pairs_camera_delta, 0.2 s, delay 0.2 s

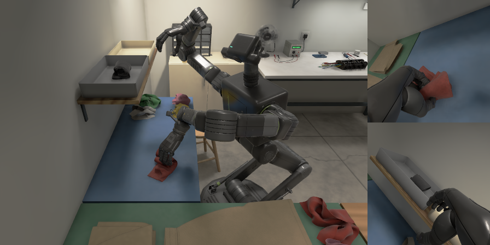R -79 -346 1107, -35 86 37, -85 -13 -52, 62, tips 15 8 124, 21 85 125, 4 85 125, -12 86 121, -27 88 110. L -72 166 1047, 1 83 55, 73 -38 57, 16, tips 16 -35 122, 21 -65 125, 4 -67 124, -12 -65 122, -28 -66 109. Base. Camera 1538, 0 -84 -55

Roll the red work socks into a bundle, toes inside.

R: position x=+0 y=+0 z=+0 grip=+1 index index_x=+0 index_y=+1 index_z=-1 middle middle_x=+0 middle_y=+0 middle_z=+0 ring ring_x=+0 ring_y=+0 ring_z=+0 little little_x=+0 little_y=+0 little_z=-1 | L: position x=-2 y=-1 z=-2 rotation rx=+5.8 ry=+3.3 rz=-5.2 grip=-16 thumb thumb_x=+0 thumb_y=-8 thumb_z=-2 index index_x=+0 index_y=+6 index_z=-1 middle middle_x=+0 middle_y=+4 middle_z=+0 ring ring_x=+0 ring_y=+4 ring_z=+0 little little_x=+0 little_y=+3 little_z=+0 | base forward=+0 left=+0 turn_left=+0.0
